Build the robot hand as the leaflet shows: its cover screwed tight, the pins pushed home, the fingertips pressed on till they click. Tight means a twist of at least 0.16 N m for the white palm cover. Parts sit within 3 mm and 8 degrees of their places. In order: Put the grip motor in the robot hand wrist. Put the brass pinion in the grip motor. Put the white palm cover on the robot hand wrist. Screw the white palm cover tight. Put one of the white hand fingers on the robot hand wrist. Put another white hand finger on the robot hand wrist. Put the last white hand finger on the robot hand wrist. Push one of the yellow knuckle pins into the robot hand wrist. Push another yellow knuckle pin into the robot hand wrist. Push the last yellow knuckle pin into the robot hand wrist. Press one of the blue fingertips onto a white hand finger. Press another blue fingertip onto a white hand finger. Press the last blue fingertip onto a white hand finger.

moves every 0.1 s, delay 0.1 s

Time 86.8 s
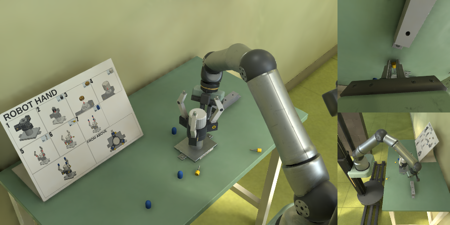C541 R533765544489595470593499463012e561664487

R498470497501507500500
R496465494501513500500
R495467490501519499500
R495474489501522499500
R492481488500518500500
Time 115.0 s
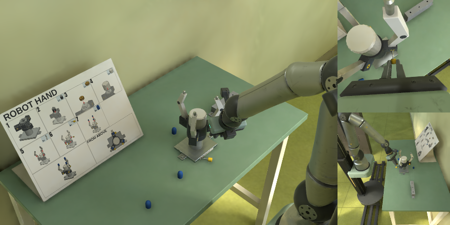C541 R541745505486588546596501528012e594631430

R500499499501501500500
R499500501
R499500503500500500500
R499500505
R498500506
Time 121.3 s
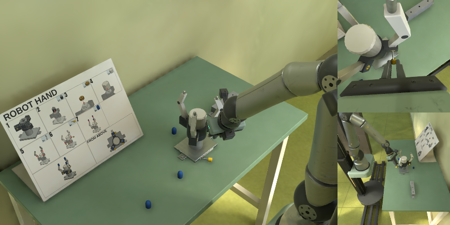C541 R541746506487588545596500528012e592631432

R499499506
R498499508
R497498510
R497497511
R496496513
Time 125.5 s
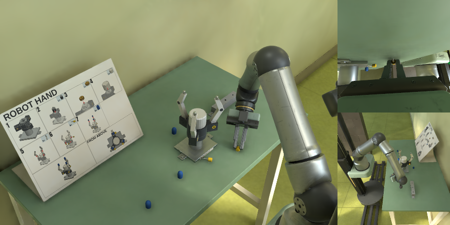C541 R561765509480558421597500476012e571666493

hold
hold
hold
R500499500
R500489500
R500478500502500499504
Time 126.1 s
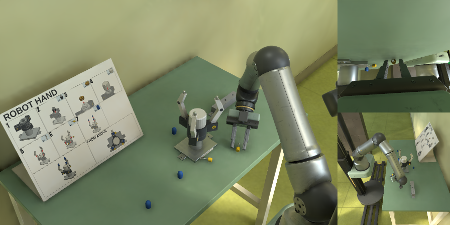C541 R561763509480558421597500476030e571665493

R500475499510500497500
R499478498519500495500
R500487498529500493500
R500496499537500491500
R500498500540500490500
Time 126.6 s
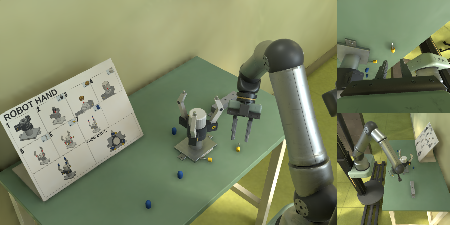C541 R560755508488587452597500476034e574645468

R501497501541500490500
R501497502538500491500
R500498502532500492500
R499507501522500495500
R498516500512500498500
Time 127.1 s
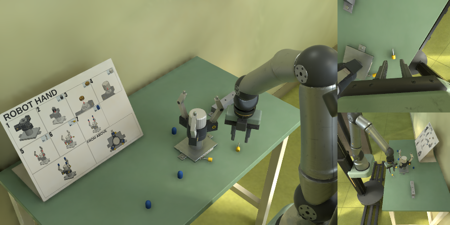C541 R561755509503599513597500476034e583633442

R500513501
R500506501501500499500
hold
hold
hold
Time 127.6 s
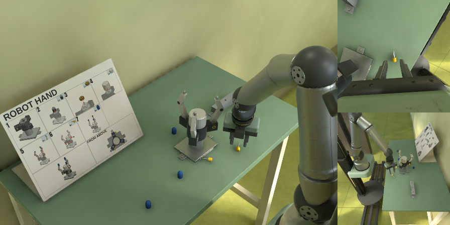C541 R560759509504598517597500476034e581634443

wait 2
R501508499500499500500
R502516497500498500500
R501519498
R501517499
R500511500
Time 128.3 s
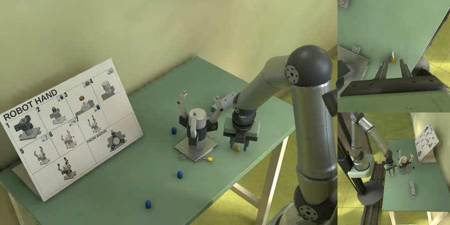C541 R561765508504598517597500477034e576636447

R500504500500500500466
R500501500
hold
hold
R500498500
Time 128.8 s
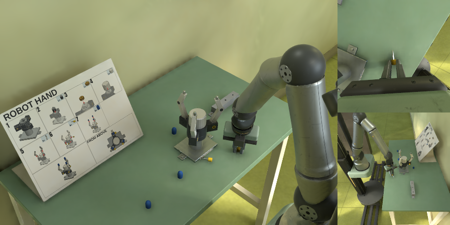C541 R561767508504598517597500477012e575636448

R500489500
R499478499499499502500
R494473495497495508500
R488473492496490515500
R485477489495487521500
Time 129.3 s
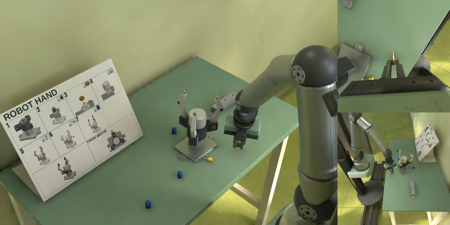C541 R559758507495599514598508482012e587633441

R482482487495486524500
R481485487497486526500
R480486486498485529500
R480485486499485531500
R480488491501487529500
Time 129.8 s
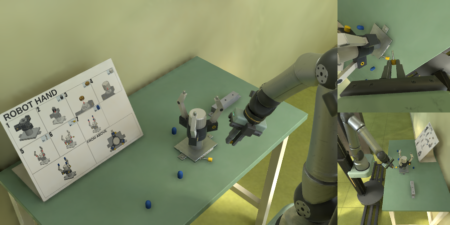C541 R549748499447585501585552506012e593632440

R482493496502490525500
R487497506501494517500
R491499515500497508500
R494500513500499503500
R497500507
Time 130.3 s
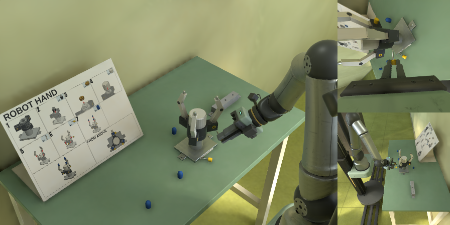C541 R541745502423564493562576518012e588635452

hold
hold
hold
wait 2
R500500501
R499500503500499500500
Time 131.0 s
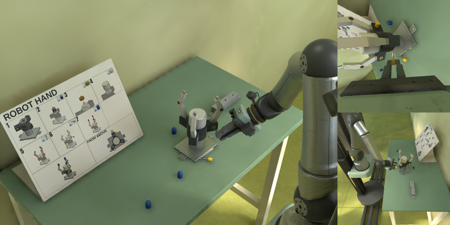C541 R541745503423564494562577518012e588635452

R499499504
R498499504
R498500504
R498501505
R499500505
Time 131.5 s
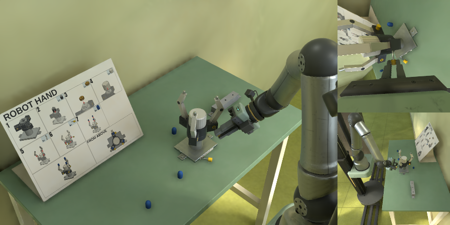C541 R540745505423564493562577518012e587636454

R499500505
R499500505
R499500505
R499500505
R499500506
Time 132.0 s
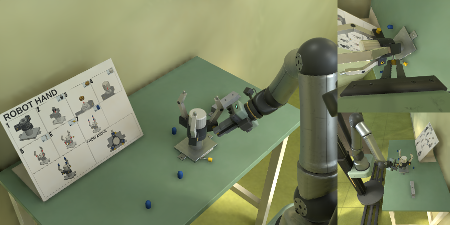C541 R540745508423564493562577518012e586637456

R499500505
R499500505
R499500505
R499500506
R499500505
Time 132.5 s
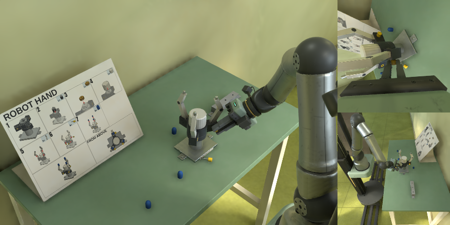C541 R539745511423564493562577518012e585637458

R499500505
R499500505
R498500507
R500500501500500500500
R500500501501501500500
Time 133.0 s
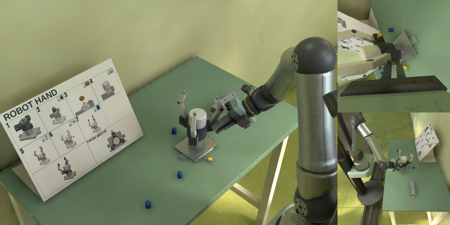C541 R539745511423564492562577518012e585638459

hold
hold
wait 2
R500500501500501500510
hold
hold
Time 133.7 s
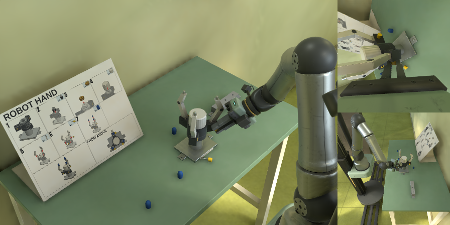C541 R539745511423564493562577518022e585638458

R505495501501500500500
R514489501501500500512
R519485500504498499500
R518487498508494497500
R510494494515488494500
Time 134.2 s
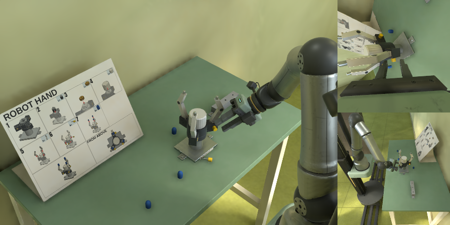C541 R545740512424565494562575523034e589635453

R499505489522483492500
R491513485526478490500
R488515484527475487500
R488515483527473486500
R488515483525472486500
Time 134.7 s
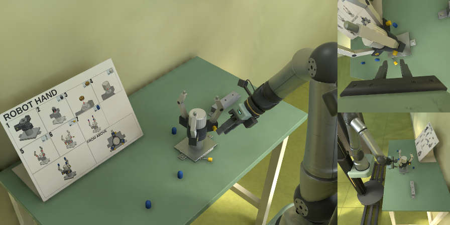C541 R542745505439579500554541573034e591632442

R489515485522473486500
R490515486520475487500
R493518489514481491500
R496522494507489495500
R499519498503496497500
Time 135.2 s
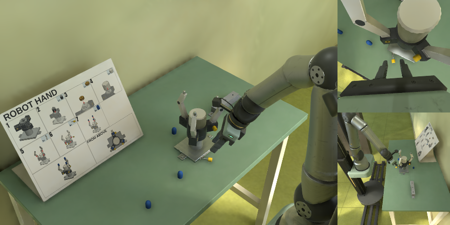C541 R537754497456590507519502598034e588633442

R500509499501499499500
hold
R500501501
hold
R500500500
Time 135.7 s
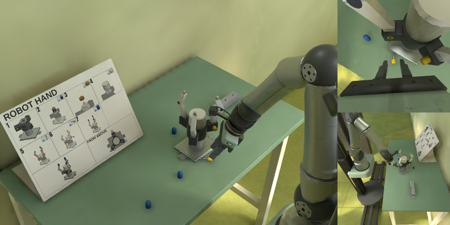C541 R537758497458590507517500598034e586633443

hold
hold
R500502500
R500508499500501499500
R499515499
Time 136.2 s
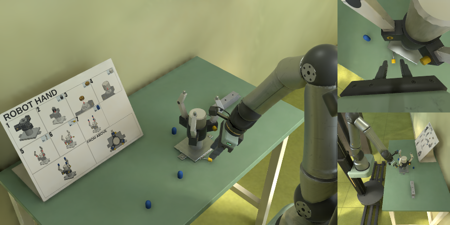C541 R537759497458590508518500598034e585633444

R498518499
R499517500
R500511500
R500505500
hold
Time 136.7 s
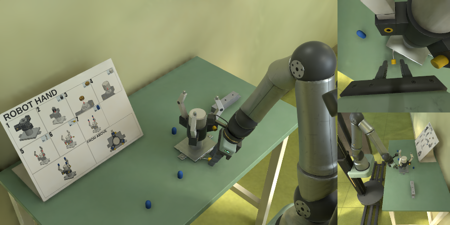C541 R537766497458591508518500598034e582636451

hold
R500500500500500500466
hold
hold
hold
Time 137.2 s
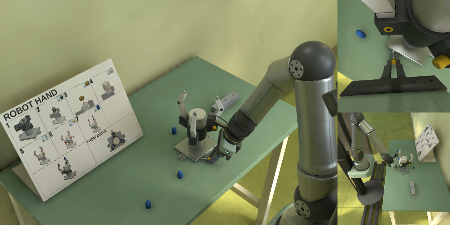C541 R536767497458591508518500598012e582636451

R500498500
R501488500
R501476499500501500500
R504469498500502499500
R507466498499502498500
R509467497499503498500
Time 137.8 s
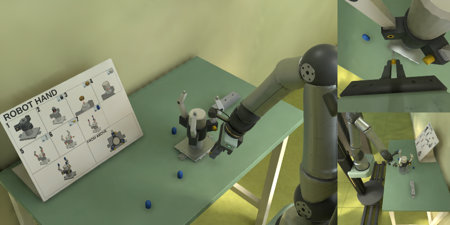C541 R538756496459591509520500598012e590632438

R507471497499504498500
R495481500500503498500
R484492504
R487498503
R495499501
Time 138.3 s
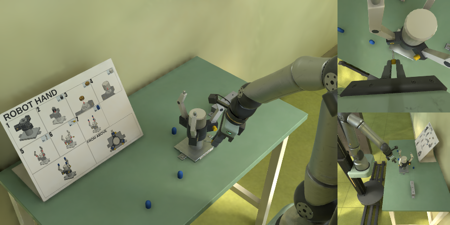C541 R536745496463592510524500597012e594631433

hold
hold
R499500500
hold
hold
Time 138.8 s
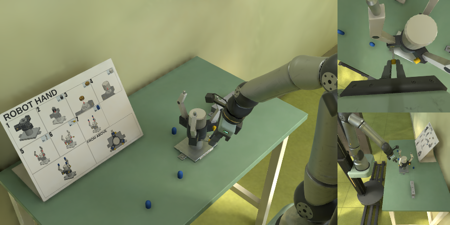C541 R535745496462592510524500597012e593631433

hold
R499500500
R498500500
R496500501499500500500
R495500501
R495500501
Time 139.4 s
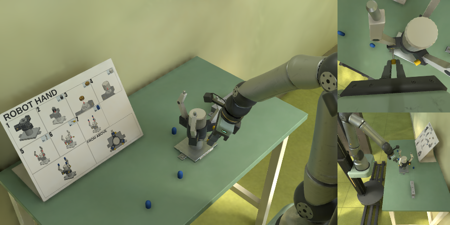C541 R534745497462592509524501597012e592631434

R495500501
R495500502
R495500502
R495500501
R495500501
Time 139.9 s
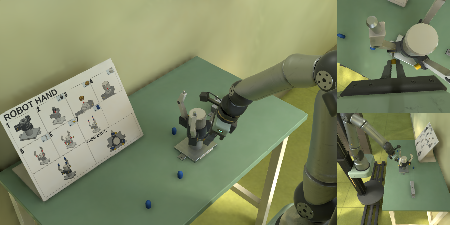C541 R531745497462592509524501597012e591631435

R495500501
R495500501
R495500501
R495500501
R495500501
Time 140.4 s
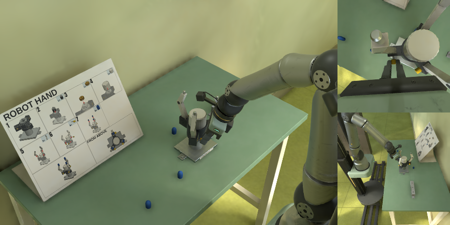C541 R528745498462592509524501597012e589632436

R496500501
R495500501
R495500502
R495500502
R493500502
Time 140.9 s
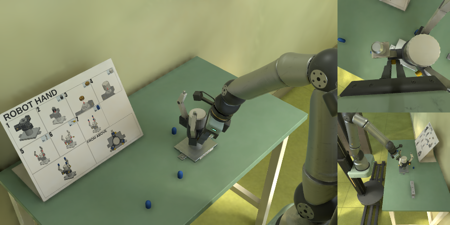C541 R527745498463592508524501597012e588632437

R499500500500500500500
R499500500501500501500
hold
R499500500
hold
hold
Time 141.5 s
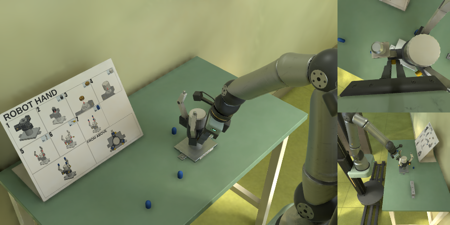C541 R527745498463592509524500597012e588632437

R499500500500500500510
hold
R499499500500500501500
R503492500
R508481498500500500518
R513469489501498498500
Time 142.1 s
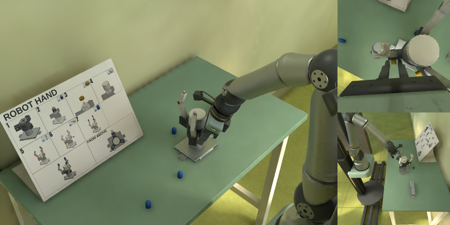C541 R527742498462592509524501597036e591631434

R517460479501495496500
R511465467501490492500
R499475461502486488500
R483489461501482484500
R469502465500478482500
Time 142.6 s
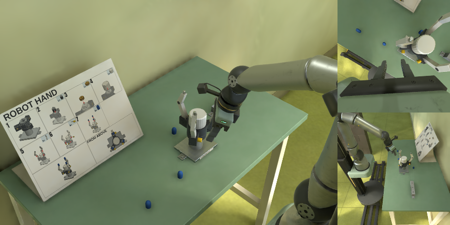C541 R531726483474596506507495600040e602631421

R463521479499479484500
R465537493499484488500
R471548504499489492500
R476553510499492495500
R485547510499495497500
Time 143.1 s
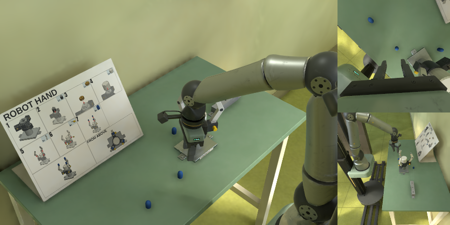C541 R513743477498600501476499597040e577634440

R492538506
R497523502500499500500
R499510501
hold
R501501500
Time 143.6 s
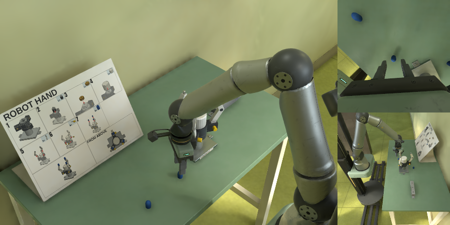C541 R510757479500600500472500596040e569638446

hold
hold
hold
R500508500
R501517500
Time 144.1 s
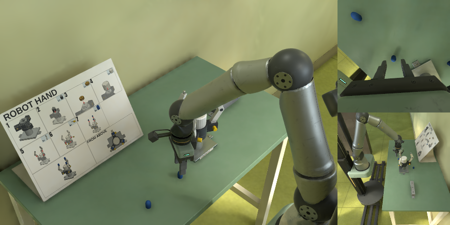C541 R510758479500600500472500596040e568638446

R501521500
R501519500
R500513500
R500506500500500500460
hold
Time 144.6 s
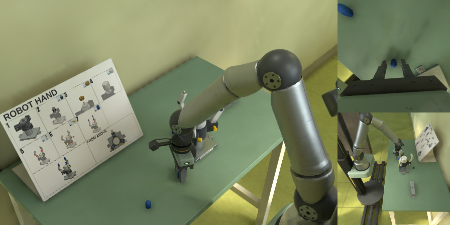C541 R510767479500600500472500596025e563641450

hold
hold
R500498500
R500489500
R500476500
